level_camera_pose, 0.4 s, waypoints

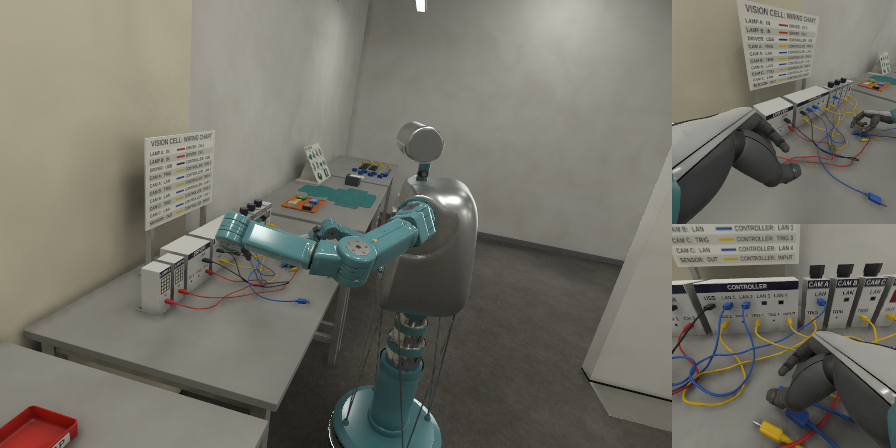R -115 660 1472, -38 74 -55, -82 0 57, 14, tips 15 26 124, 15 67 125, 6 43 74. L -197 463 1027, 36 74 56, 84 0 -54, 12, tips 15 -28 125, 15 -66 125, 6 -44 74. Base. Camera 694, 5 31 95, 99 -14 0
R471665618462574445418500557014t500500500i500500500m500500500 L451616507536574556584500446012t500500500i500500500m500500500 B500500500

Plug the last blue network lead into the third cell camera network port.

R473670620462574445418500557014m500500499 Lm500500499
